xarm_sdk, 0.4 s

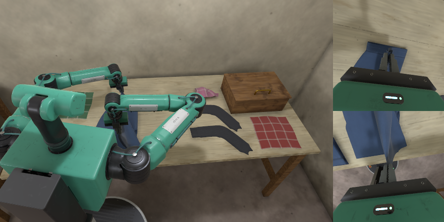R 343 -75 228, 0 -1 -100, 27 -96 1, 2. L 757 47 119, 27 -2 -96, 28 -96 10, 7. Base. Camera -327 -397 1169, 67 8 -74, 16 -99 3
right.set_servo_cartesian([342.6, -74.8, 228.4, 179.5, 0.4, 15.5])
right.set_gripper_position(18)
left.set_servo_cartesian([757.4, 47.3, 118.7, 174.1, -14.3, 17.7])
left.set_gripper_position(56)
base.move(0.0, 0.0, 0.0)

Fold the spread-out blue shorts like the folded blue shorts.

right.set_servo_cartesian([343.6, -80.7, 227.7, 180.0, 0.4, 15.5])
right.set_gripper_position(0)
left.set_servo_cartesian([758.7, 42.0, 118.1, 174.4, -14.4, 17.6])
left.set_gripper_position(60)
base.move(0.9, 0.2, 0.0)
